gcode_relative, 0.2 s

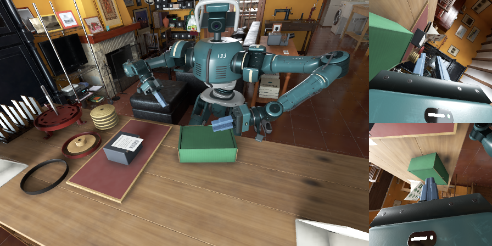R 426 -107 1022, 18 68 -71, -93 -11 -34, 0. L 504 181 1037, 55 -82 -19, 35 2 94, 26. Base. Camera 1016 363 1450, -69 -42 -59, -48 87 -6

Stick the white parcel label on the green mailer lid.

T1 G91 G1 X0.0 Y0.0 Z0.0 A0.0 B0.0 C0.0 S0.5
M100 (base) 0.3 -5.2 -6.7
